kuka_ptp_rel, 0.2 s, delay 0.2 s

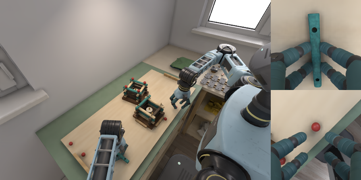R joints 100 62 -99 142 -87 86 39, 305 -170 72, 0 0 -100, -75 -66 0, 26, tips 19 -21 131, 19 21 131, -19 21 131, -19 -21 131. L joints 88 69 -96 122 -94 84 -36, 402 254 30, 0 0 -100, 1 -100 0, 8, tips 19 12 131, 19 -13 131, -19 -11 131, -19 14 131. Torso joints 551. Base. Camera 174 390 681, 47 -56 -69, -77 -64 -1

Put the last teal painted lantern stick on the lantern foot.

R: PTP_REL {A1 0.00, A2 0.11, A3 -0.02, A4 0.07, A5 -0.03, A6 -0.02, A7 -0.04}
L: PTP_REL {A1 2.53, A2 -1.13, A3 2.53, A4 0.61, A5 3.50, A6 3.63, A7 5.57}
L: GRIP(0.0)
